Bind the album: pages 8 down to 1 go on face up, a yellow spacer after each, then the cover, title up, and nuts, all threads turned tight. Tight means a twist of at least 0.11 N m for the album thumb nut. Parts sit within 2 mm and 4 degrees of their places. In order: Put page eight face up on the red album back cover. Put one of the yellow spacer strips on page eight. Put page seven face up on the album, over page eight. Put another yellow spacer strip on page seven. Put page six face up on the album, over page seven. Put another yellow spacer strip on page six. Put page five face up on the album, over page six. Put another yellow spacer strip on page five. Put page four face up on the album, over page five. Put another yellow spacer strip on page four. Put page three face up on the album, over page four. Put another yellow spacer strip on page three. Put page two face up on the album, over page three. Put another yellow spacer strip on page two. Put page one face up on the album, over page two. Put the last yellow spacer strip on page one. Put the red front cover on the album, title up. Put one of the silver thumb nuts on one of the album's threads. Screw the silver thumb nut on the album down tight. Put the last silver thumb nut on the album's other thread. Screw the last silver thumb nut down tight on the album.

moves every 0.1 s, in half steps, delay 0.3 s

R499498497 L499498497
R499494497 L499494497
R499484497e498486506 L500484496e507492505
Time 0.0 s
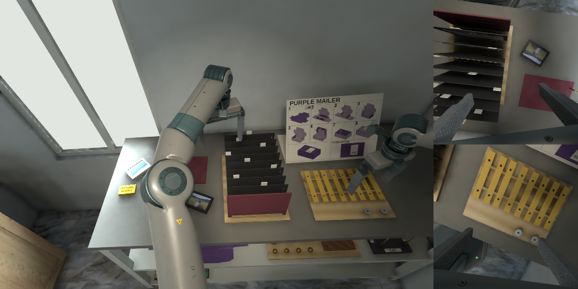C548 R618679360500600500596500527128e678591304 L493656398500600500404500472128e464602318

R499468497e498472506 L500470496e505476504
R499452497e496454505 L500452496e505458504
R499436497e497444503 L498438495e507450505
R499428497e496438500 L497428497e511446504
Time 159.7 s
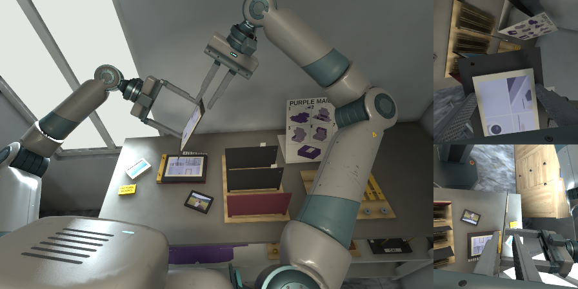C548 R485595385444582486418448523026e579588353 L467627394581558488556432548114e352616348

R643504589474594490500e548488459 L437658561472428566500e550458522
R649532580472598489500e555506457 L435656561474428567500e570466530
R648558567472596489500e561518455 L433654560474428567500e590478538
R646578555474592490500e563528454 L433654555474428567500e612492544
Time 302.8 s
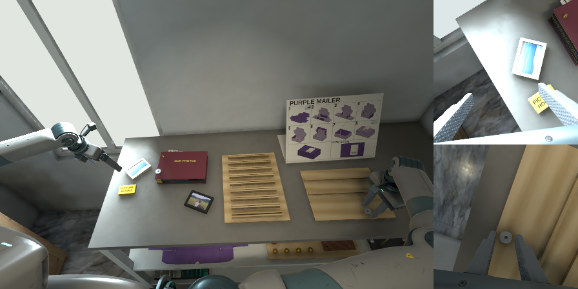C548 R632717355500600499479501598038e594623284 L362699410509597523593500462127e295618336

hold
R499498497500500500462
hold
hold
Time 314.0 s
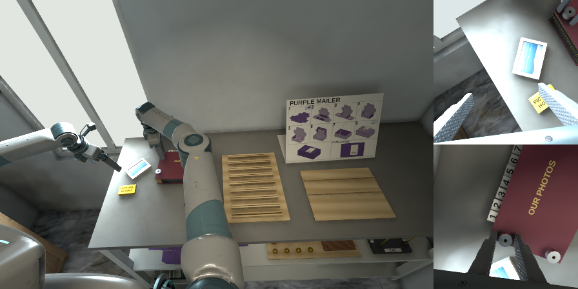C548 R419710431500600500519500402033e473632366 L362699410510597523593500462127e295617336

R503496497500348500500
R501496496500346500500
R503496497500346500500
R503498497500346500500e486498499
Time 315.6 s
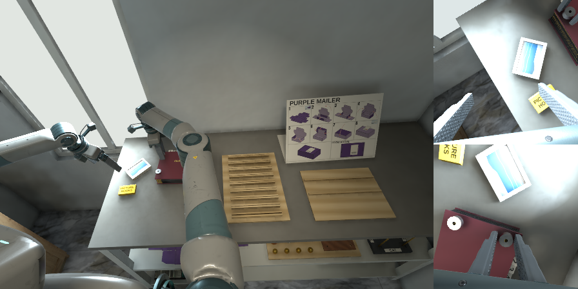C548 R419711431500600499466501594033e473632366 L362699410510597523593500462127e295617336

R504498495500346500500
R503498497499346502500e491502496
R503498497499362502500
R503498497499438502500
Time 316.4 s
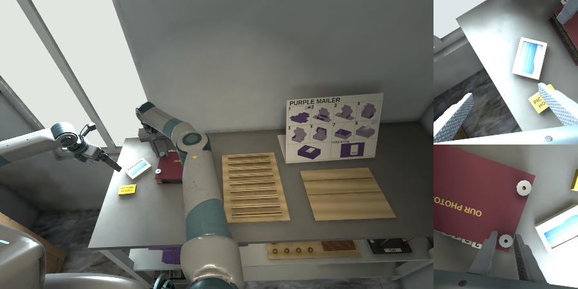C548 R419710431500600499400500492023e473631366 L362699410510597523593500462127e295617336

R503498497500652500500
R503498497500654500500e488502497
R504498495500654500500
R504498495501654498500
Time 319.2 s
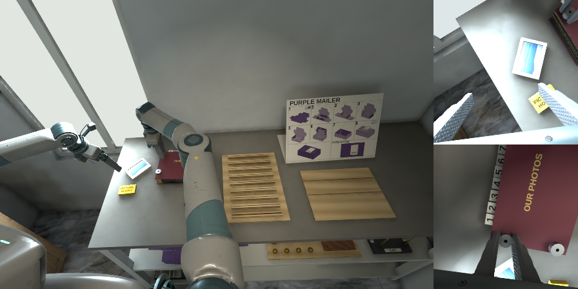C548 R419711432500600500500500400023e473632366 L362699410510597523593500462127e295618336

R503498497500354500500e488498497
R503498497500348500500
R503498497500346500500
R501496496500346500500
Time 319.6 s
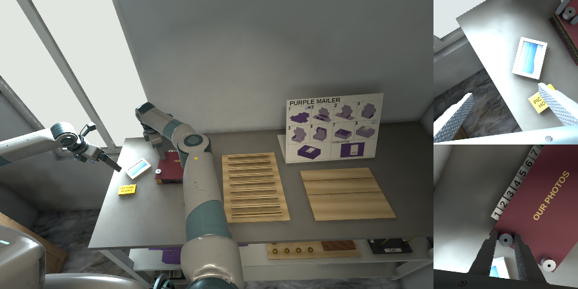C548 R418711431500600500546500411033e473633366 L362699410510597523593500462127e295618336

R501498496500346500500
R503498497500346500500e485496500
R503498497500346500500
R503496497500346500500
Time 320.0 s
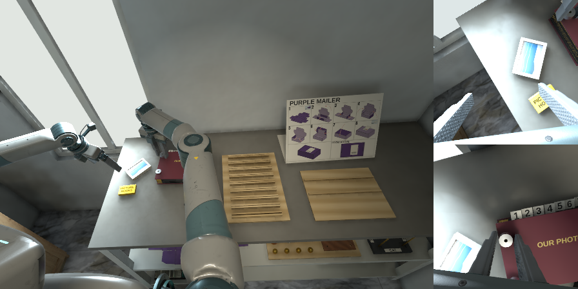C548 R419711431500600500599500484033e473632366 L362699410510597523593500462127e295617336

R503496497500346500500
R504496495500346500500
R503498497500346500500e486500497
R501498496500346500500
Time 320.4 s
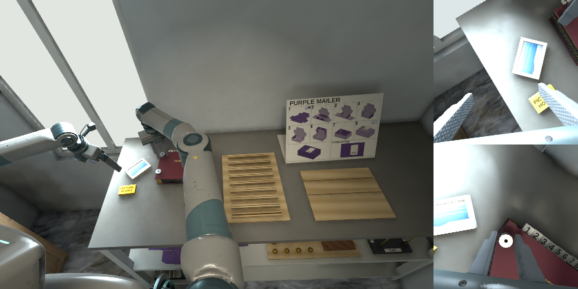C548 R419711431500600500578500562033e473632366 L362699410510597523593500462127e295617336

R501498496500346500500
R501498496500346500500
R503498497500346500500e488498497
R503498497500346500500
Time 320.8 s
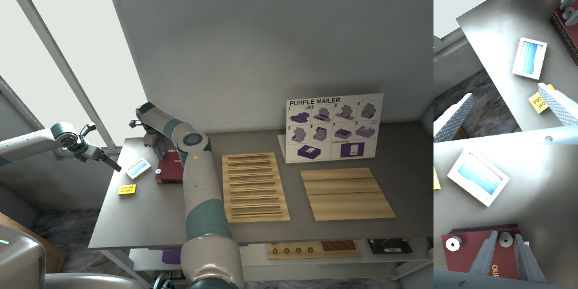C548 R419711431500600500507500600033e473632366 L362699410510597523593500462127e295617336

R503496497502346501500
R501496496500346500500
R503498497500346500500
R501498496500344500500e486502497
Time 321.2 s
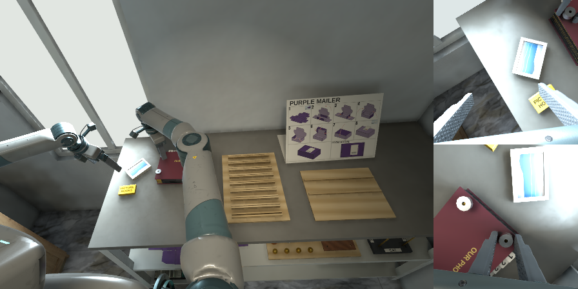C548 R419711431500600500431501572033e473631366 L362699410510597523593500462127e295618336

R501498496499360502500
R501496496499438502500
R503496497500528500467
R503498497500602500500e488500497
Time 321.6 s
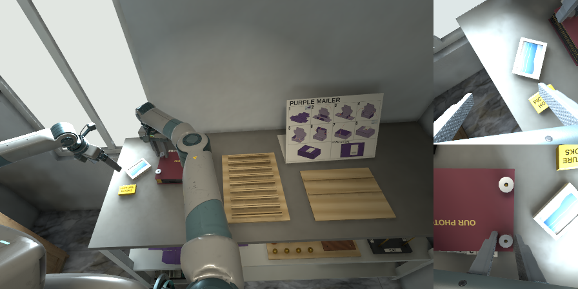C548 R419711431500600500400500498033e473631366 L362699410510597523593500462127e295617336

R501498496500638500500
R501498496502650501500
R503498497500652500500
R503498497500654500500
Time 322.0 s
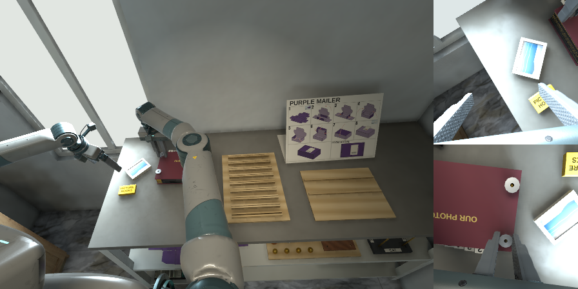C548 R419711431500600499404500527023e473631366 L362699410510597523593500462127e295618336

R503498497500654500500e488500497
R503498497500654500500
R503498497500654500500
R504498495500654500500
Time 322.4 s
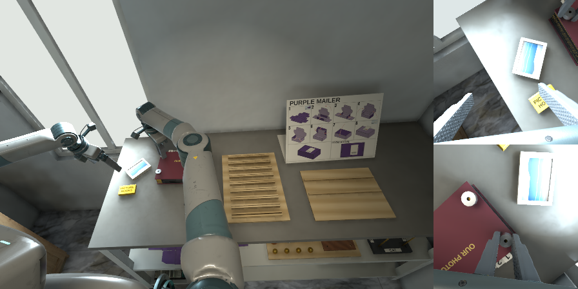C548 R419711431500600500445500584023e473632366 L362699410510597523593500462127e295618336

R504498495500654500500
R504498495500654500500e487504499
R502498494500656500500
R502498494500656500500
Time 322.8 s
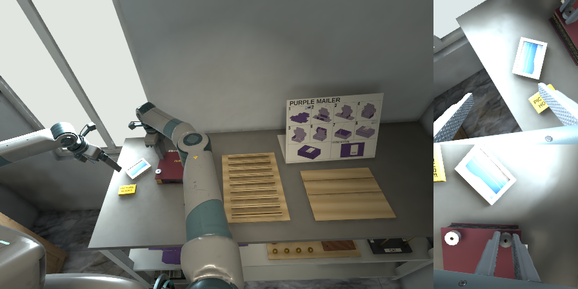C548 R419711432500600500525500597023e473631366 L362699410510597523593500462127e295618336

R502498494500654500500
R502498494500654500500e484504498
R502498494500648500500
R502498494500624500500
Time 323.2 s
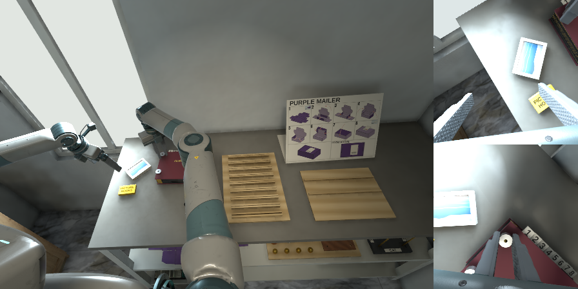C548 R419711432500600500589500546023e474632366 L362699410510597523593500462127e295617336

R502498494500594500500
R502498494500570500500
R502498494500558500500
R502498494500552500500e486500499
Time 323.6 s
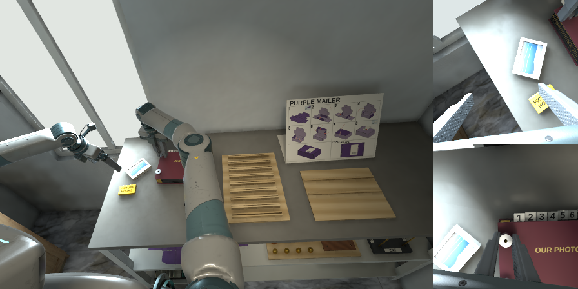C548 R419711432500600500596500472023e474632366 L362699410510597523593500462127e295617336

R502498494500556500500
R502498494500582500500
R501498496500612500500
R501498496500636500500e482500497
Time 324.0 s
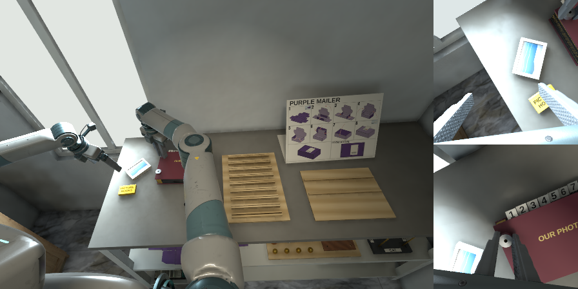C548 R419711432500600500580500440023e474632366 L362699410510597523593500462127e295617336

R501498496500632500510
R501498496500560500500
R501498496499472502500
R503498497499398502500
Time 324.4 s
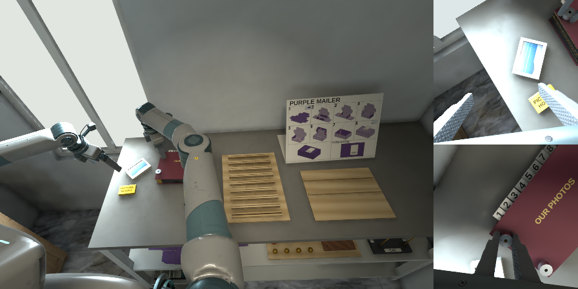C548 R419711431500600500537500407028e473633366 L362699410510597523593500462127e295617336

R504498495500362500500
R504498495500350500500e488498497
R503498497500348500500
R503498497500346500500
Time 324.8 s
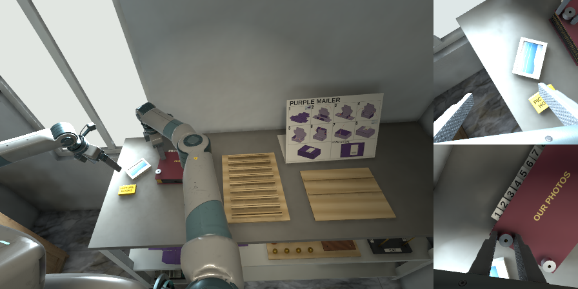C548 R419711431500600500546500411033e473633366 L362699410510597523593500462127e295618336

R501496496500346500500
R501498496500346500500e488498497
R503498497500346500500
R503498497500346500500
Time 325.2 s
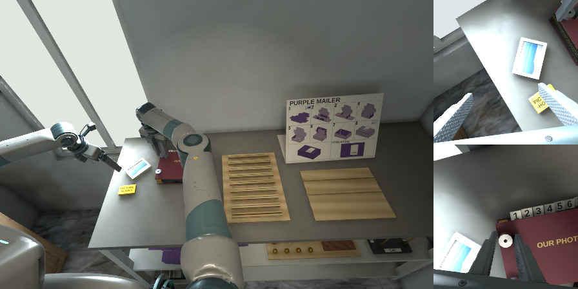C548 R419711431500600500599500484033e473632366 L362699410510597523593500462127e295617336

R503496497500346500500
R501496496500346500500
R501498496500346500500e489498496
R501498496500346500500
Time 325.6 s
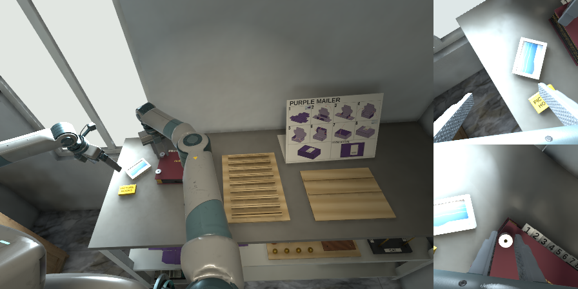C548 R419711431500600500578500562033e473632366 L362699410510597523593500462127e295618336

R503496497500346500500
R503496497500346500500
R503498497500346500500
R503498497500346500500e491502496
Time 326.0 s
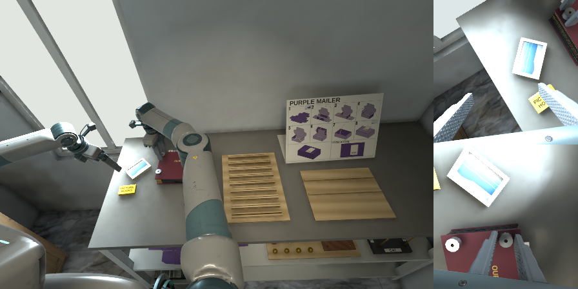C548 R419711431500600500517500599033e473632366 L362699410510597523593500462127e295617336

R501498496500346500500
R501496496500346500500
R501496496499346502500e488500497
R503498497499346502500
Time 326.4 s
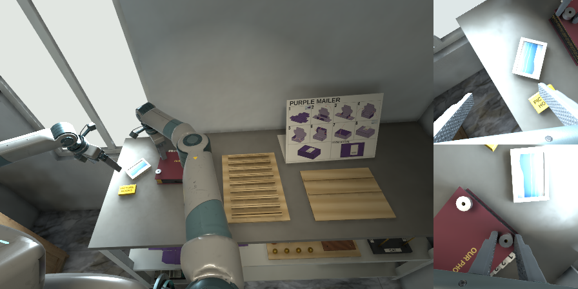C548 R419711431501600500439501579033e473632366 L362699410510597523593500462127e295617336

R503498497499352502500
R503498497500392500500
R501498496500436500500
hold
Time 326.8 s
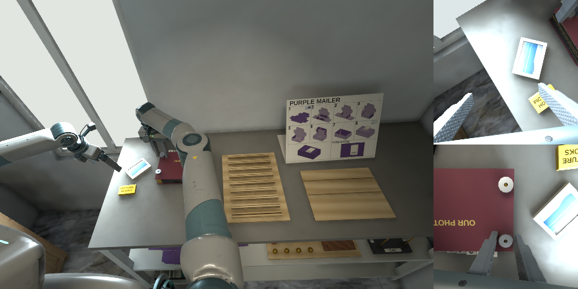C548 R419711431500600500400500508033e473632366 L362699410510597523593500462127e295617336

hold
hold
hold
R503498497502544501467e494498500
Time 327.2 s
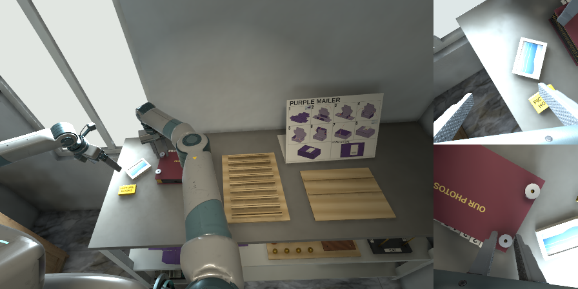C548 R419711431500600499404500470033e473632366 L362699410510597523593500462127e295617336

R503498497502586501500
R503498497502622501500
R503498497500636500500
R503498497500640500500e489500496
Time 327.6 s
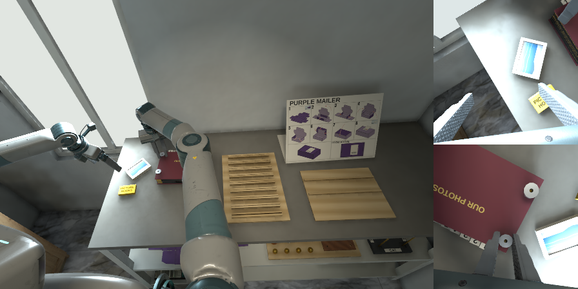C548 R419711431500600500402500479024e473632366 L362699410510597523593500462127e295617336

R503498497500642500500
R503498497500642500500
R503498497500638500500
R503498497500614500500
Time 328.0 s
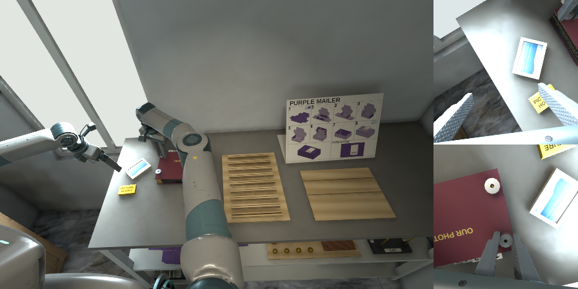C548 R419711431500600500418500557023e473631366 L362699410510597523593500462127e295617336

R503498497500586500500
R503498497500564500500
R503498497500554500500e488498497
R503498497500550500500
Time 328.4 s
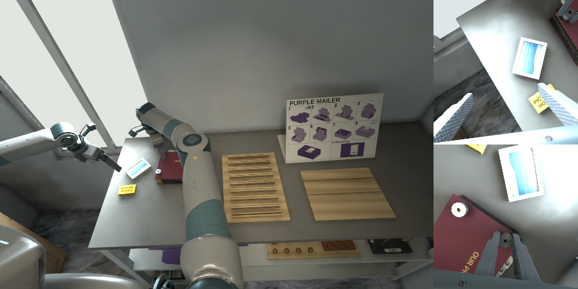C548 R419711431500600500469500595023e473632366 L362699410510597523593500462127e295617336

R503498497500552500500
R503498497500576500500
R503498497500602500500
R503498497500626500500
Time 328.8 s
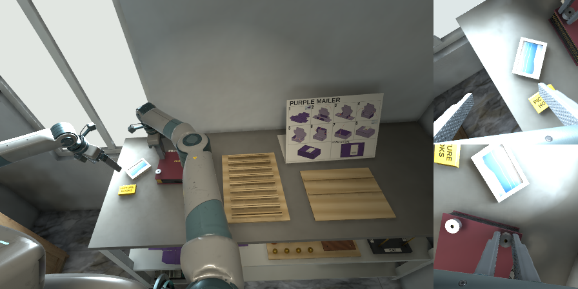C548 R419711431500600500494500600023e473632366 L362699410510597523593500462127e295618336

R503498497500632500500e488500497
R503498497500612500500
R503498497500586500500
R503498497500564500500
